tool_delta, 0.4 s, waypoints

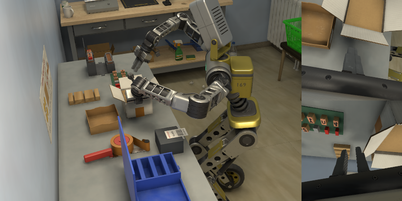R -146 927 1884, -54 83 -13, 48 18 -86, 19. L -126 929 1527, -16 77 62, 97 0 24, 0. Base. Camera 1096, -3 52 85, 100 6 0

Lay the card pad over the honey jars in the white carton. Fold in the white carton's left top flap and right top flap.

R526478536497510535500 L500500500 B500500500
